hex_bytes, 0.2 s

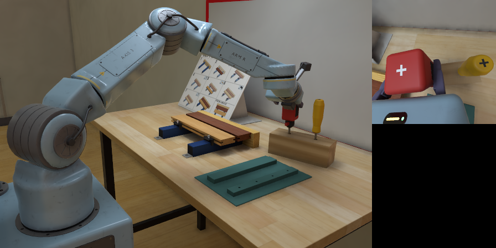R 352 260 1013, 53 56 64, 78 -2 -62, 68. Base. Camera 431, 0 31 95, 100 0 0

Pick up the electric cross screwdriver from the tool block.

8018038028008008009AC800800800
